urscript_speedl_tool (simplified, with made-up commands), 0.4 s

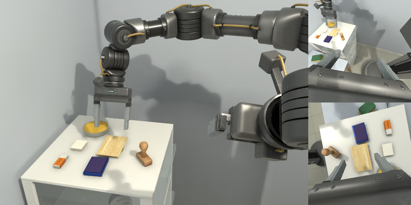R -139 459 796, -7 93 -37, -98 0 18, 86. L 158 266 420, -5 63 77, 99 14 -5, 110. Camera 550, 0 43 90, 100 1 0

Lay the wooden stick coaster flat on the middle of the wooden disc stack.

right: speedl(in_tool([0.009, -0.002, -0.049, 0.00, 0.04, 0.00]), a=5)
right: rq_move(56)
left: speedl(in_tool([0.000, 0.000, 0.000, 0.00, 0.00, 0.00]), a=5)
left: rq_move(0)
